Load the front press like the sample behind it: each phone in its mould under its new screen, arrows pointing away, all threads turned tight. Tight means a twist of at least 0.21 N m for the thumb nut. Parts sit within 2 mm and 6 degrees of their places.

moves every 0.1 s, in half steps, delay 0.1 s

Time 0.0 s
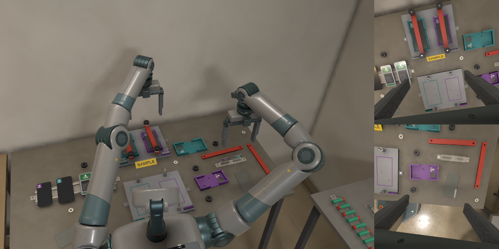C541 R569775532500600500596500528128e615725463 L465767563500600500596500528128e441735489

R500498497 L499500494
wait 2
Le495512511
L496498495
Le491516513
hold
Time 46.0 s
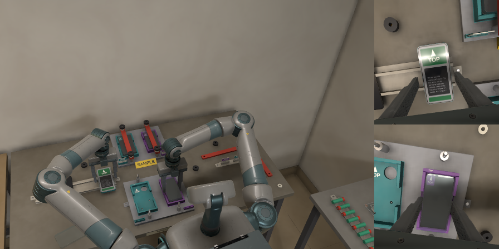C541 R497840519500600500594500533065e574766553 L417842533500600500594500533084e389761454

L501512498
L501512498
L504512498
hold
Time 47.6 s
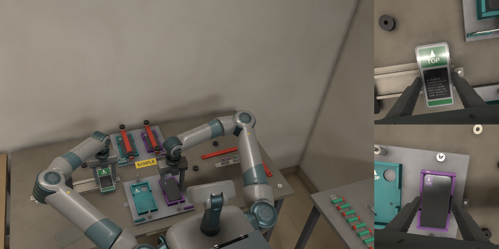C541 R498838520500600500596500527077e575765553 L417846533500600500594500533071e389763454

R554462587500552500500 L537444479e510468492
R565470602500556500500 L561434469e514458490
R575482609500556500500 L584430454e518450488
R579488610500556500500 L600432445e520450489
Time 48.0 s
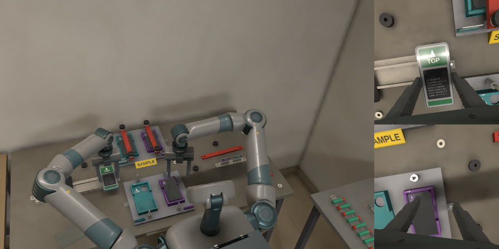C541 R506832535500600500600500499077e587763553 L424838530500600500594500533071e390759452

R584496610501556498500 L610438438e523448492
R586500607501554498500 L615446434498502499500e527450497
R590504605503554500500 L620456430e529454504
R594506603503554500500 L623470430e533456509
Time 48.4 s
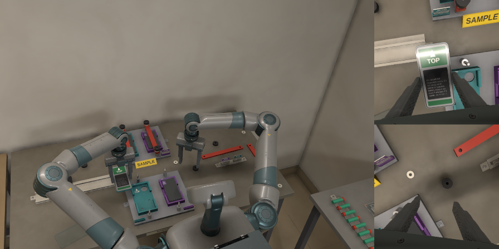C541 R520831553500600499594499467077e603765552 L441828520499600501594500533071e393750450

R596508600503554500500 L622494432e535464520
R598512594500554500500 L615520434e535476530
R600514590500554500500 L587546449e526496536
R604516588501556498500 L557564467e515514538
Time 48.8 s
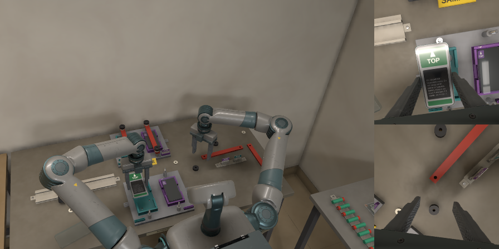C541 R535833570500600499580500440077e616768550 L461827509499600500595501533071e399743452

R605518587501558498500 L530562482e505522531
R603520580501558498500 L511550491
R592526565503558500500e548520485 L503528495
R573528549503554500500e535516488
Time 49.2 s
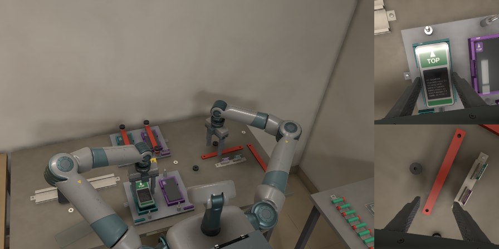C541 R553837584500600499556499417077e628772547 L466837506500600500595500533071e401745457

R545530527501538498500
R521528512
R506520502
hold
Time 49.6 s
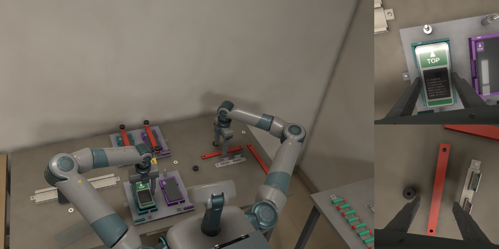C541 R560842589500600499537499407077e633774545 L466838506500600500595500533071e401745458

R500502497
hold
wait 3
R497496498 L497498498
R495496497
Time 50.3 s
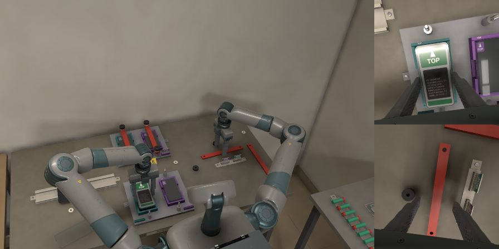C541 R560843589500600499537499407077e633775545 L466838506500600500595500533071e401745458

hold
L498498496
hold
hold
R500500497502500501465 L500500497
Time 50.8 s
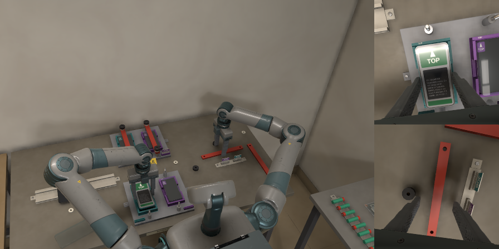C541 R560843589500600499537499407077e632775545 L466838506500600500595500533071e401746458

R500504497 L500504497
R501508498 L500508497501498498500
R501510498 L500510497
R500512497 L500512497
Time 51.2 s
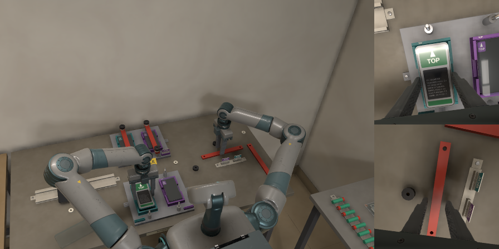C541 R560843589500600500537500407042e633775545 L466839506500600500595500533071e400746458

R500512497 L500512497
R500512497 L500512497
R498512499 L500512497
R500512497 L500512497
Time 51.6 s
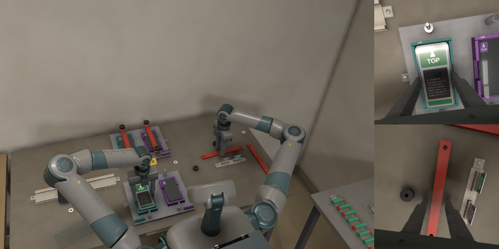C541 R560846589500600500537500407042e633777545 L466841506501600500594499533071e400747458

R500512497 L500512497
R500510497 L500510497
hold
hold
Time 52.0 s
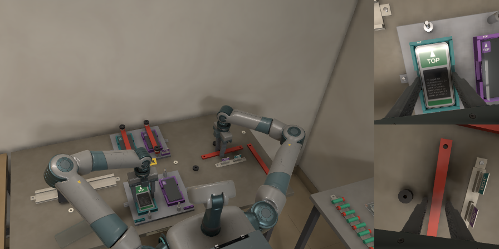C541 R560848589500600500537500407042e633778546 L466844506501600500594499533071e400748459

hold
hold
R500498497500500500460 L498498499500500500512
hold
L500494497
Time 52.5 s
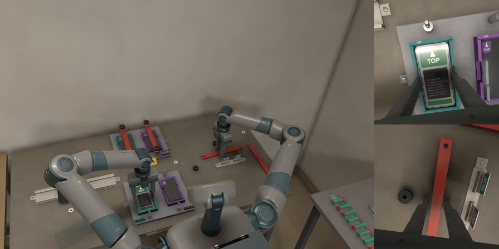C541 R560849589500600500537500407023e633778546 L466844506500600500594500533082e400749459

L500490497
L491478499
R500494497 L480468501
R496482495500494500500 L453460504
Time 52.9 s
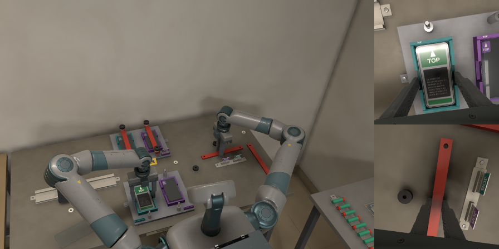C541 R560849589500600500537500407024e633778546 L465843506500600500594500533083e400748459

R489466488500486500500 L427460507e465500449
R473450466500470500500 L398464509
R453442442501456498500 L380470511
R434444420501448498500e469464505 L372476512
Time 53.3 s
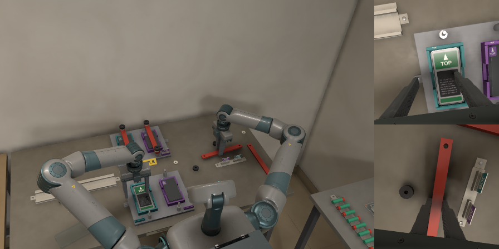C541 R558845587500600500544500410024e633776546 L455837508500600500594500533083e395748451

R423448404500444500500 L368482514
R416454394498442499500 L366486513e462528446
R414458390498442499500 L366488513
R412464389498444499500 L366490513
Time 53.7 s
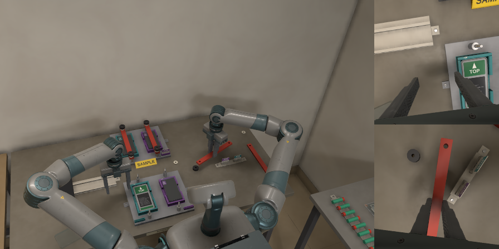C541 R547836573500600501569500428024e628771546 L434833510501600500594499533083e386753440

R410468388499446502500 L366494513
R410470388499446502500e424468515 L368498514e480528473
R410472388499446502500e415466513 L368500514e484526481
R410472388500446500500e406466512 L368502514e486524488
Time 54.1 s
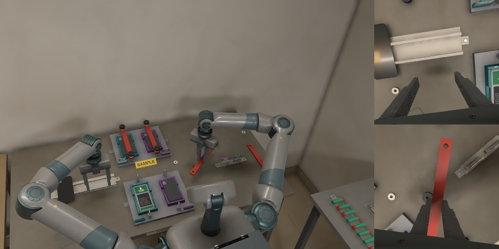C541 R532831555500600501589500454024e616765549 L411832513501600500594499533083e381758433

R411476386500446500500e399470512 L368504514e489526495
R411478386497444500500e392472507 L368508514e490524503
R411480386497442500500 L370514514
R410482388497438500500 L389522512
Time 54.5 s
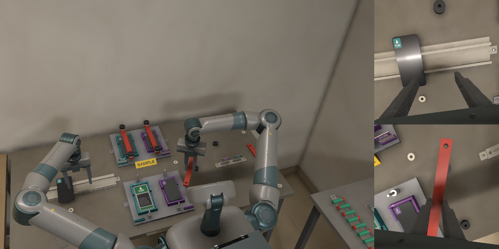C541 R517827537500600501599500483024e600759551 L389833515501600500594499533083e379762430

R415488391500438500500 L414530511
R431496410499442502500 L449534506
R451504434499450502500 L478532504
R475516463499466502500 L494520501
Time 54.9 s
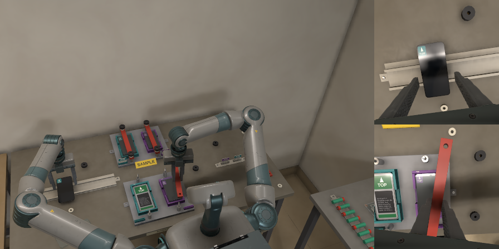C541 R502825519501600500598499519024e581756550 L373838517501600500594499533083e378767432

R490522483
R497520493
hold
hold
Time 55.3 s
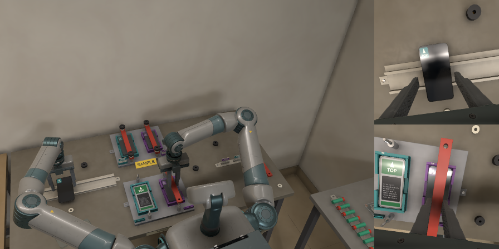C541 R499828514500600500594500533024e575758551 L372841517500600500594500533083e377768432

hold
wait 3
R504498501 L504496501
R506498502 L507496500
hold
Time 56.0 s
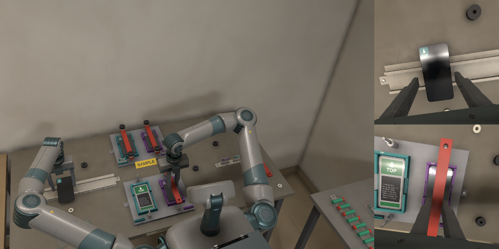C541 R499829514500600500594500533024e575759551 L372841517500600500594500533083e377768432

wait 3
L503498500
R503502500 L503502500
R503506500 L503506500
R501510498 L501510498
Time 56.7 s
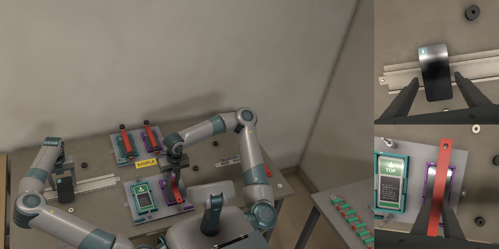C541 R499829515500600500594500533024e575759551 L373841517500600500594500533083e377768432

R501512498 L501512498
R501512498 L501512498
R503512500 L503512500
R503512500 L503512500
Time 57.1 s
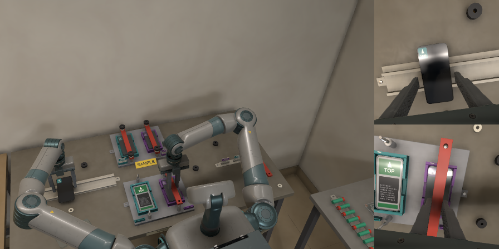C541 R499831515500600500594500533024e575760551 L373843517500600500594500533083e377769432

R503512500 L503512500
R503512500 L501512498e503500507
R503512500 L501510498e503500507
R504512498
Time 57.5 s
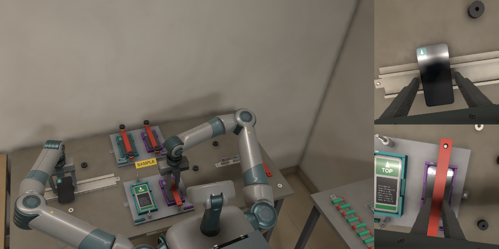C541 R499834515500600500594500533024e575762552 L373846517500600500594500533083e377770432

R502512497
R502512497
R501512498
R503514500
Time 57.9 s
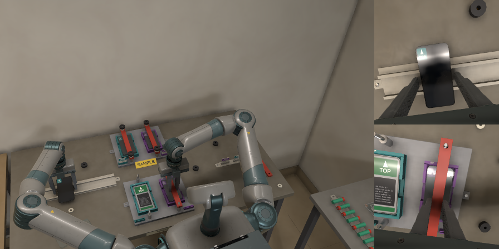C541 R499836515500600501595500533024e575763552 L373847517500600500594500533083e377770432

R503512500
R503508500 L503498500
hold
R503498500500500500500
hold
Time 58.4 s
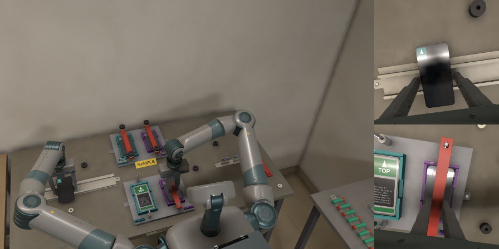C541 R499837515500600501594500533024e574763553 L373847517500600500594500533083e377770432

hold
hold
hold
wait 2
R503496500
